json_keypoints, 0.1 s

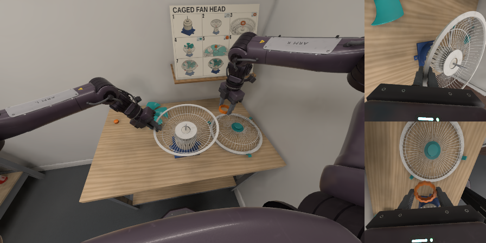R 544 -306 214, 0 0 -100, -97 -23 0, 57. L 516 41 157, -11 -58 -81, -15 -80 59, 10. Base. Head -10 49. Camera 134 -13 633, 65 -11 -76, -17 -99 0
{"right": {"points": [543.8, -305.5, 334.1, 581.4, -296.8, 214.1, 506.5, -314.5, 214.0]}, "left": {"points": [529.1, 110.7, 254.6, 513.3, 29.4, 166.4, 517.7, 53.6, 148.5]}, "base": [0.0, 0.0, 0.000], "head": [-0.173, 0.851]}

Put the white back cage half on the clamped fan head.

{"right": {"points": [543.7, -305.9, 334.0, 576.5, -298.4, 214.0, 511.2, -313.8, 213.9]}, "left": {"points": [528.4, 110.2, 261.8, 513.3, 32.9, 170.8, 516.2, 48.7, 159.0]}, "base": [0.0, -0.1, 0.000]}
